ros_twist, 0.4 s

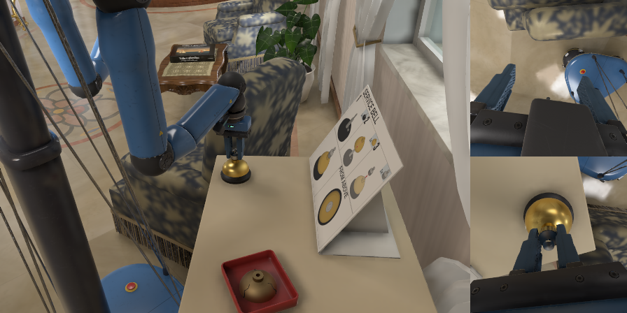R 389 -152 80, 0 0 -100, -53 85 0, 25. L 383 485 134, 0 0 -100, 0 -100 0, 94. Base. Camera -293 -934 738, 55 63 -54, 74 -67 -4

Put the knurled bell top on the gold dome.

right_twist: {linear: {x: 0.000, y: 0.000, z: -0.001}, angular: {x: 0.00, y: 0.00, z: -2.03}}
right_gripper: {position: 0.000}
left_twist: {linear: {x: 0.000, y: 0.000, z: 0.000}, angular: {x: 0.00, y: 0.00, z: 0.00}}
left_gripper: {position: 0.094}
cmd_vel: {linear: {x: 0.000, y: 0.000}, angular: {z: 0.000}}
